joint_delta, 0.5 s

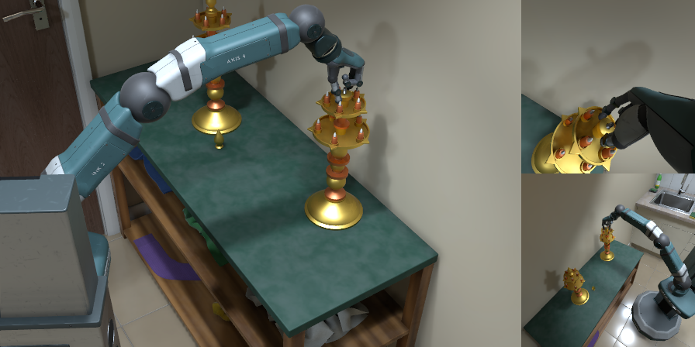R joints 68 39 43 61 0, 339 -644 364, 0 0 -100, 38 -93 0, 9, tips 3 29 124, 27 61 125, 6 44 71. Torso joints 485. Base. Camera -988 -403 1253, 76 -3 -65, -4 -100 0

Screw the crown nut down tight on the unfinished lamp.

R501500499500501509t501495500i500508501m500500499 B500500500
